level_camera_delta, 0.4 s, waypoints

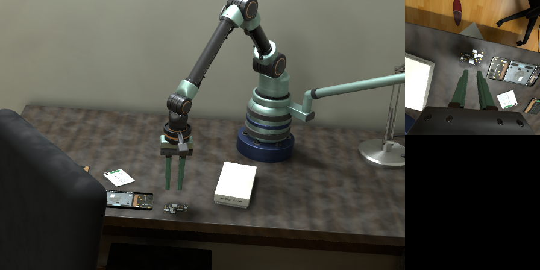R 0 935 1500, 0 100 0, -99 0 -11, 20. Camera 990, 4 46 89, 100 -8 0

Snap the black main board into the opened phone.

R508527483500513500500
